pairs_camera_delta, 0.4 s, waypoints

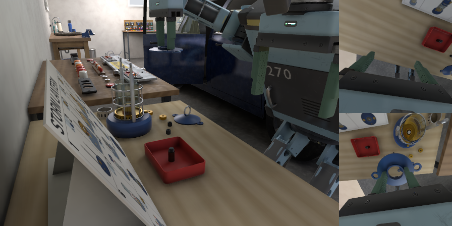R -11 -200 695, 1 93 36, -51 -31 80, 47. L 184 -25 371, 0 93 36, -48 -32 82, 110. Base. Camera 349, 0 -93 -36

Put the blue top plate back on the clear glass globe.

R: position x=-95 y=-8 z=+35 rotation rx=+0.2 ry=+4.5 rz=+2.6 grip=-10 | L: position x=+0 y=+0 z=+0
